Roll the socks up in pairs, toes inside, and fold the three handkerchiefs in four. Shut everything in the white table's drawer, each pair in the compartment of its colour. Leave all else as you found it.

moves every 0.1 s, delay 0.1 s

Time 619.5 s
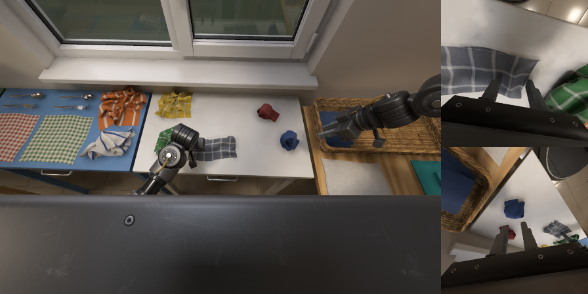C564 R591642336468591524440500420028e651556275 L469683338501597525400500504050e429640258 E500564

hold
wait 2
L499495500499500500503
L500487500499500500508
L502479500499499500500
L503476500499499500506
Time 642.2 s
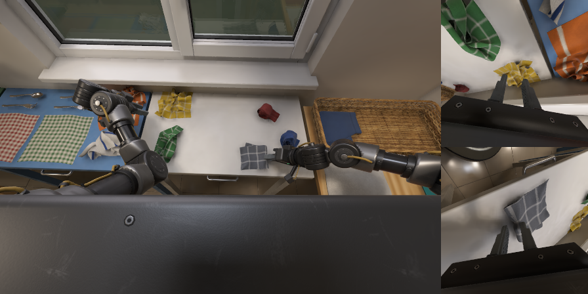C564 R550679325455583532413452503025e635596279 L417654369539585536431500573031e443626293 E500564

R503488500500500491505
R502488499499500492500
R502487499499500491503
R501487499500501491500
R499488501501501491500
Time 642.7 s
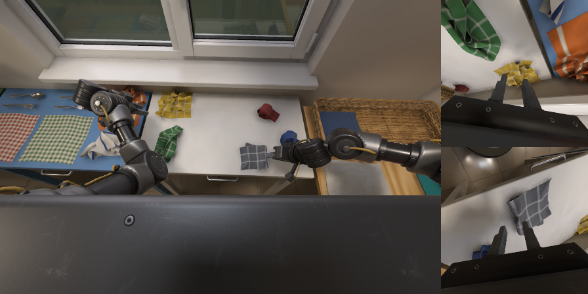C564 R552672325469589532406466503033e633592286 L417654369539585536431500573031e443626293 E500564

R495490501501500492500
R491491502501500493504
R489493502500500494500
R489494502500500495500
R489495502501500495500
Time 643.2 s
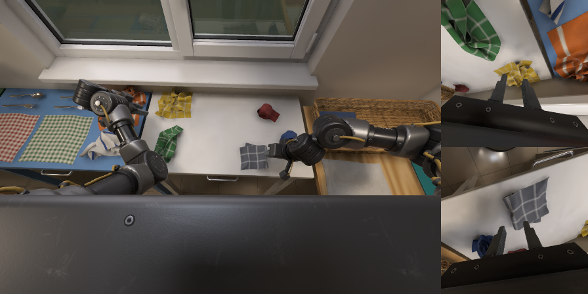C564 R549667325481592533402479503037e625591297 L417654369539585536431500573031e443626293 E500564

R489496502501501495503
R491497502
R493498502500500498500
R497500501500500498500
hold
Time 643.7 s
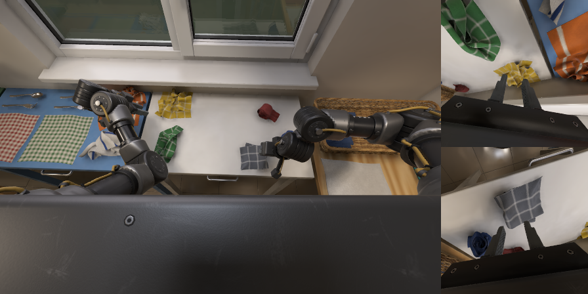C564 R544665326487593535401485503040e615591307 L417654369539585536431500573031e443626293 E500564

hold
hold
L501500500501503498497
L502500500502507496495
L505500501503510494500
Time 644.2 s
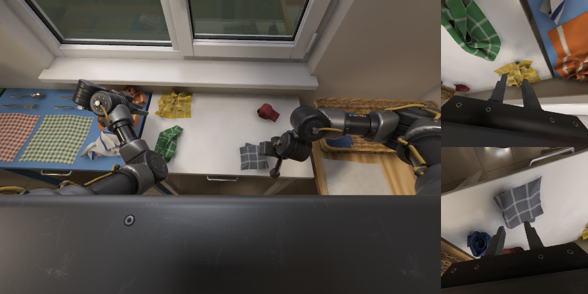C564 R543665326488593535401486504040e613592308 L417654369539585536432500573031e443625293 E500564

L508500502503512493500
L510501502504513493500
L510502503504513492496
L512503503504512492500
L513504503504512493497
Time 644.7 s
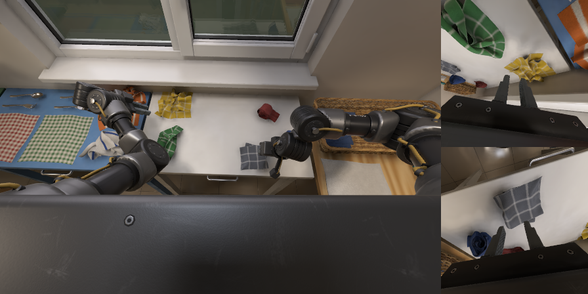C564 R543665326488593535401486503040e613592308 L422655370558576530450503587022e444620300 E500564

L514505503503513493500
L515504504503513492500e499488514
L515505504504512492500e501486514
L517505505504512493496e500487513
L518506505503510495500
